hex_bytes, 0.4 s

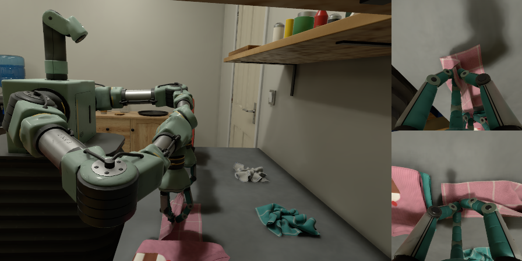R -49 383 669, 0 100 -1, 52 0 86, 7, tips 0 1 144, 12 10 145, -14 9 144. L -33 378 846, 0 100 0, 98 0 18, 0, tips 0 9 148, 5 -4 148, -5 -5 148. Base. Camera 443, 1 20 98, 100 -4 0

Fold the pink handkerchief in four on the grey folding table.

8FF7547337F28007BAFFF80080080080080080080080080083869670D7FC8017C2DF1800800800800800800800800800800800800
